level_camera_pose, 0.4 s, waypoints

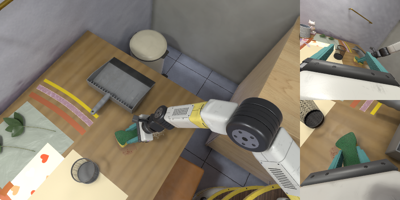R -51 998 247, -56 83 -7, -13 -1 99, 46. L -44 778 -158, -52 7 85, 83 -20 52, 110. Camera 1026, 4 92 40, 100 -4 0
R487749312444583493487499599046 L489695210448507585583480552110

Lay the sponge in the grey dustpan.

R491750306445583492486500599043
